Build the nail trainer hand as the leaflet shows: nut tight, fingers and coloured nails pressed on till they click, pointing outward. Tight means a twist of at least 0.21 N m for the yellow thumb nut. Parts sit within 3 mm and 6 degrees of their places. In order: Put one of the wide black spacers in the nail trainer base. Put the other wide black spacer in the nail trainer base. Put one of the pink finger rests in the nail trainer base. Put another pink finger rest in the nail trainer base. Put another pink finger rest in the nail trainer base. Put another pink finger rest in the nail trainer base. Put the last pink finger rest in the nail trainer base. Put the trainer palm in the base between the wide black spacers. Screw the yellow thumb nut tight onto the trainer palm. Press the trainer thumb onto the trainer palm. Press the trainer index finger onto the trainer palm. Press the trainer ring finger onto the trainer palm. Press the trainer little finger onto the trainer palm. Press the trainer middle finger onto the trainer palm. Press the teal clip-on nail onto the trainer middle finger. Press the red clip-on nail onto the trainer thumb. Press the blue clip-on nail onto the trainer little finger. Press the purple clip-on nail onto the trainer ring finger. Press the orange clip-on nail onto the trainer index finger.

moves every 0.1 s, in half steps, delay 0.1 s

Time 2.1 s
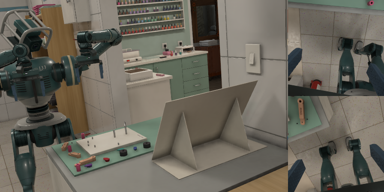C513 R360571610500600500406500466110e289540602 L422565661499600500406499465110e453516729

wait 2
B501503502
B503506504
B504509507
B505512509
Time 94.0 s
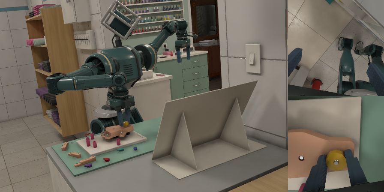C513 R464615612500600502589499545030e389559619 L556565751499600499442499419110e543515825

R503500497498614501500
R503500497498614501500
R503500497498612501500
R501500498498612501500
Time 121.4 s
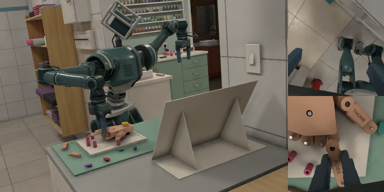C513 R441613588500600500564500424018e377549628 L556565751499600499442499419110e543515825

R499526498
R499526498
R500518500
R500510500
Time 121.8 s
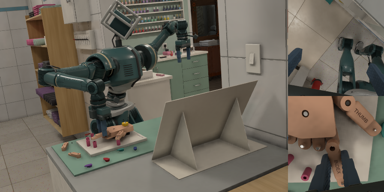C513 R441618588501600501564500423018e378550627 L556565751499600499442499419110e543515825

hold
hold
hold
R500506500
R500512500
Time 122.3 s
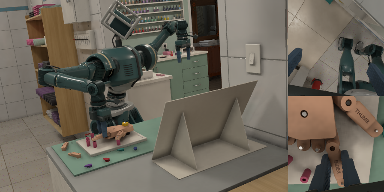C513 R441618588501600501564500423018e378550627 L556565751499600499442499419110e543515825

R500518500
R500518500
R500524500
R500530500
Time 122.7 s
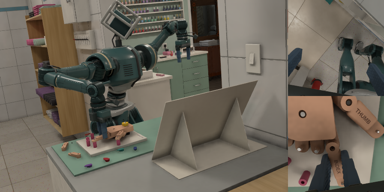C513 R440620587501600500564500423018e378550627 L556565751499600499441499419110e543515825

R501530502
hold
R501522502
R501514502
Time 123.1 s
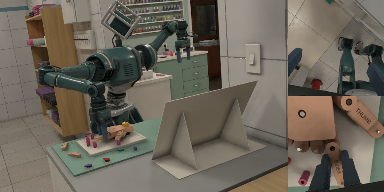C513 R440620587501600500564500423018e378550627 L556565751499600499442499419110e543515825

R501504502
R501496502
hold
hold
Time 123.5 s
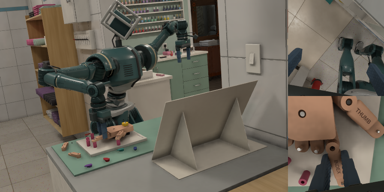C513 R440620587501600500564500423018e378550627 L556565751499600500442499419110e543515825

hold
R501494502502500499510
hold
R500496500
hold
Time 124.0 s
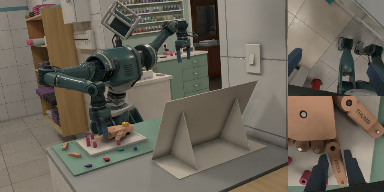C513 R440619588501600501564500423028e378550627 L556565751499600499442499419110e543515825

R500500500
R500486500
R494472502500496500500
R466466505500482500500e475492524
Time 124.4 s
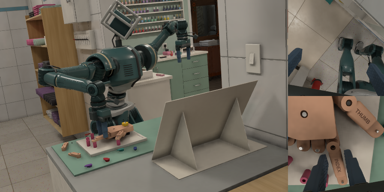C513 R440617588501600501564500423028e377549628 L556565751499600499442499419110e543515825

R436468510500464500500e460480542
R408482514500446500500
R390500516501436502507
R384512516500434500500
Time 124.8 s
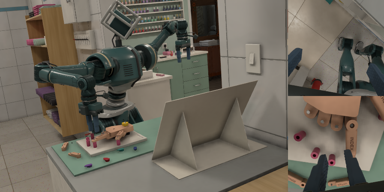C513 R425612590500600501584500446028e367543640 L556565751499600499442499419110e543515825

R386518516500434500500
R396524515498438501500e468486563
R408530514500444500500e475498551
R434528510500460500500
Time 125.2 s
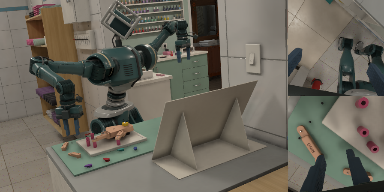C513 R401616593500600500600500491035e360539654 L556565751499600499442499419110e543515825

R462522505500476500500
R484512501
hold
hold
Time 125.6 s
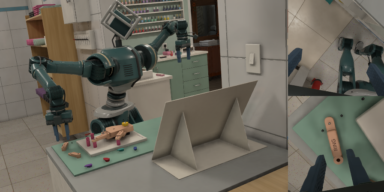C513 R394620594501600500600499506035e359539656 L556565751499600499442499419110e543515825

R501510502
R501522502
R502532501
R502536499
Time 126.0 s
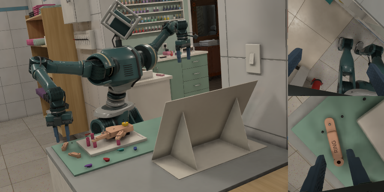C513 R394623594500600500600500506035e359539654 L556565751499600499442499419110e543515825

R500534500
R498524501
R500512500
hold
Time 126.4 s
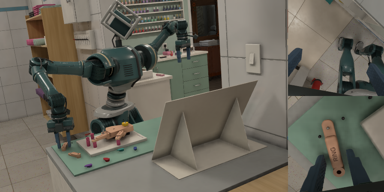C513 R394629594500600500600500506035e360540653 L556565751499600499442499419110e543515825

hold
R500500500500500500465
hold
hold
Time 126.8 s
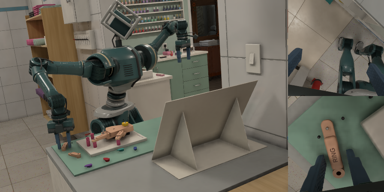C513 R394630594500600500600500506033e360540652 L556565751499600499442499419110e543515825

hold
hold
hold
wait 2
R500484500
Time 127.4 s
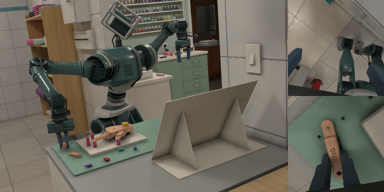C513 R394630594500600500600500506017e360540652 L556565751499600499442499419110e543515825

R504466501500494500500e495498512
R524452506500466500500e496498509
R548446507500436500500
R563456509501416502500
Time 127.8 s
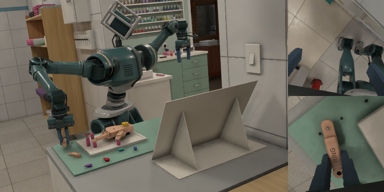C513 R397622595500600500597500524017e359539654 L556565751499600499442499419110e543515825

R569470510500406500500e507514479
R571476509500404500500
R573476508500404500500
R574476510502402499500
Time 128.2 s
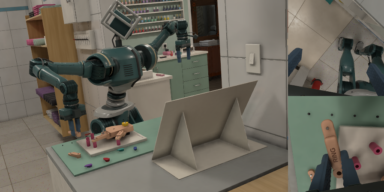C513 R413615597500600500559500581017e362542648 L556565751500600500442499419110e543515825

R572478511502402499500e520520461
R569486510500406500500
R562494507500416500500
R547504505500438500500
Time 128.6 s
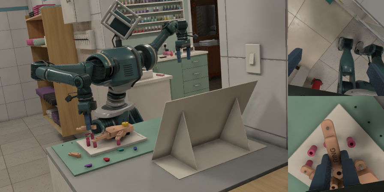C513 R428611599500600500491500600017e367545640 L556565751499600500442499419110e543515825

R530512504500460500500
R513510503500480500500
hold
hold
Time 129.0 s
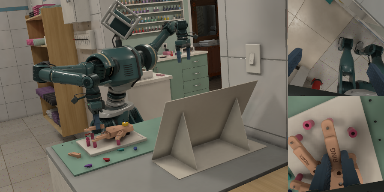C513 R433612600500600500466500594017e369546637 L556565751499600499442499419110e543515825

hold
R500512500
R499524498502502499500
R499526498
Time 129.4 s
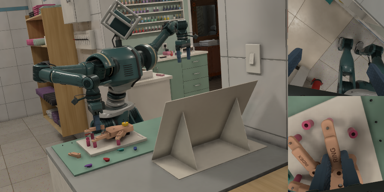C513 R433615600500600501466499594017e369546637 L556565751499600499442499419110e543515825

R500520500500500500500
R500512500
hold
R500500500
